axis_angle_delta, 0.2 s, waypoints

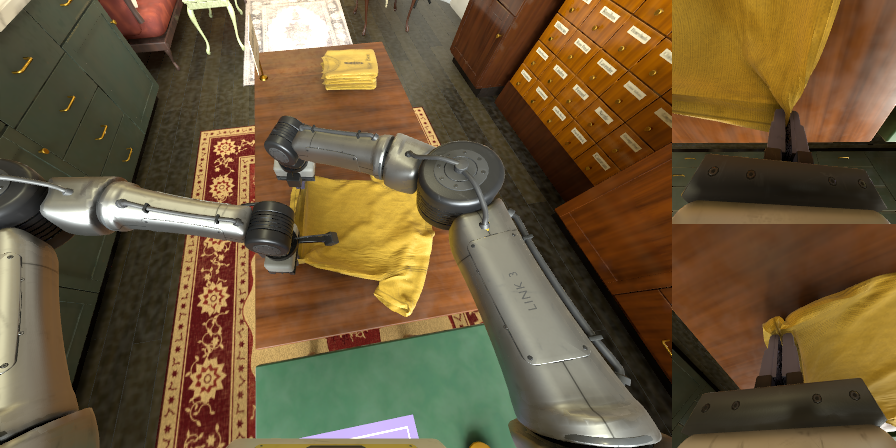R 606 100 63, 16 0 -99, -3 -100 0, 3. L 379 109 62, 0 0 -100, -100 4 0, 3. Base. Head 0 64. Camera 222 0 576, 44 0 -90, 0 -100 0

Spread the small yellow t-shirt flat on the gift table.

right position: 0.0 0.3 -1.7; rotation: 0.00 1.00 0.00 2.0; gripper: 0.0
left position: 0.0 0.3 -1.8; gripper: 0.0
base: 0.0 0.0 0.0
